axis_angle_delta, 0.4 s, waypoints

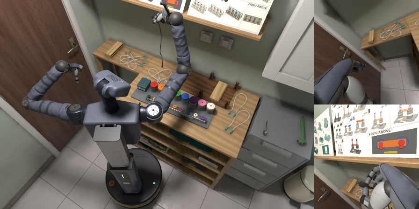R 562 -230 1481, 28 77 -57, 94 -34 0, 2, tips 18 34 106, 20 57 108, 7 45 62, -10 43 55, -22 42 50. L 420 308 1149, 0 0 -100, -100 0 0, 96, tips 15 12 123, 21 -106 124, 4 -106 125, -13 -107 122, -28 -104 102. Base. Camera -589 -272 2204, 58 2 -81, 0 -100 -3

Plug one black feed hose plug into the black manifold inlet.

right position: 0.0 0.0 0.0; gripper: 0.0; thumb: 0.1 0.6 -0.3; index: 0.1 -0.7 -0.4; middle: 0.0 0.0 0.0; ring: 0.0 0.0 0.0; little: 0.1 -0.1 0.1
left position: 0.0 0.0 0.0
